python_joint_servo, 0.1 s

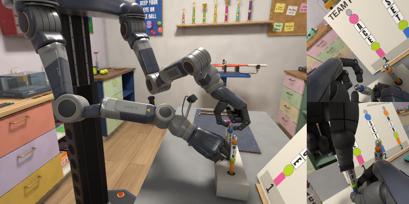R joints -7 30 -39 56 -29 -26 110, 632 87 77, 38 65 -66, 91 -40 14, 0, tips 15 36 124, 16 56 125, 6 45 63, -10 43 56, -22 41 51. L joints -12 43 -13 66 -19 -83 49, 631 92 157, 1 0 -100, -89 -45 -1, 2, tips 7 -34 107, 28 -58 108, 7 -45 78, -10 -41 70, -21 -39 63. Torso joints 667. Base. Camera 826 -493 412, -64 72 -28, 75 66 -2
right.servo_j([-0.129, 0.518, -0.675, 0.976, -0.511, -0.450, 1.913])
right.gripper.move(0.000)
right.move_thumb(0.015, 0.036, 0.124)
right.move_index(0.016, 0.056, 0.125)
right.move_middle(0.006, 0.045, 0.063)
right.move_ring(-0.010, 0.043, 0.056)
right.move_little(-0.022, 0.041, 0.051)
left.servo_j([-0.216, 0.743, -0.227, 1.158, -0.339, -1.453, 0.853])
left.gripper.move(0.002)
left.move_thumb(0.007, -0.034, 0.107)
left.move_index(0.028, -0.058, 0.108)
left.move_middle(0.007, -0.045, 0.078)
left.move_ring(-0.010, -0.041, 0.070)
left.move_little(-0.021, -0.039, 0.063)
torso.move(0.667)
base.move(0.000, 0.000, 0.000)

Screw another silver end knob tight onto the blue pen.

right.servo_j([-0.126, 0.515, -0.676, 0.981, -0.511, -0.450, 1.911])
right.move_thumb(0.016, 0.050, 0.119)
right.move_index(0.019, 0.039, 0.118)
right.move_little(-0.021, 0.040, 0.052)
left.servo_j([-0.217, 0.743, -0.227, 1.159, -0.339, -1.453, 0.853])
left.gripper.move(0.007)
left.move_thumb(0.016, -0.031, 0.106)
left.move_index(0.020, -0.062, 0.108)
left.move_little(-0.021, -0.039, 0.062)
